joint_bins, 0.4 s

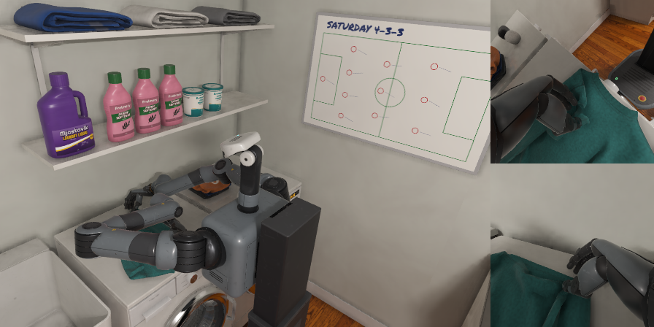R joints 84 28 -108 52 102 -9 53, 801 -33 31, 8 53 -84, 99 1 10, 24, tips 17 27 124, 25 68 125, 6 67 125, -14 67 121. L joints 77 52 -83 123 84 -61 -10, 425 9 43, 5 34 -94, 11 93 34, 25, tips 16 -26 123, 25 -67 125, 6 -68 125, -14 -68 121. Torso joints 640. Base. Camera -490 715 1013, 55 -70 -45, -77 -64 6

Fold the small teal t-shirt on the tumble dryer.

163 123 76 145 133 139 170 91 128 125 128 128 131 128 128 131 128 128 131 128 124 155 143 143 142 136 128 95 128 132 128 128 124 128 128 123 128 128 123 128 128 128 128 128
